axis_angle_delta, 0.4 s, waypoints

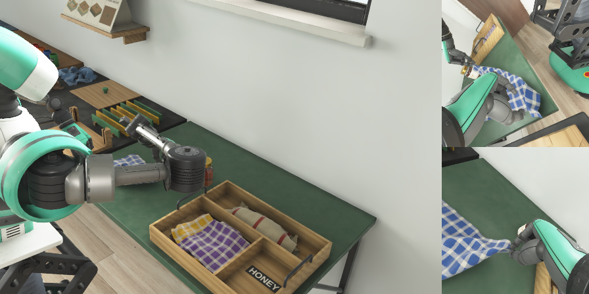R 505 0 99, 0 0 -100, 100 1 0, 0, tips 13 36 125, 17 50 125, 7 45 63, -10 43 56, -22 41 51. L 339 279 50, 14 1 -99, -4 100 1, 23, tips 15 -21 124, 15 -73 125, 7 -43 74, -10 -40 66, -21 -39 60. Base. Camera -207 -934 888, 62 58 -52, 70 -71 5

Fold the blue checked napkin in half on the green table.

right thumb: 0.4 1.9 -0.7; index: 0.3 -1.8 -0.8; middle: 0.0 0.0 0.0; ring: 0.0 0.0 0.0; little: 0.0 0.0 0.0
left position: 0.1 1.0 2.2; rotation: -0.40 0.10 -0.91 1.0; thumb: 0.0 0.0 0.0; index: 0.0 0.0 0.0; middle: 0.0 0.0 0.0; ring: 0.0 0.0 0.0; little: 0.0 0.0 0.0
base: 0.0 0.0 0.0
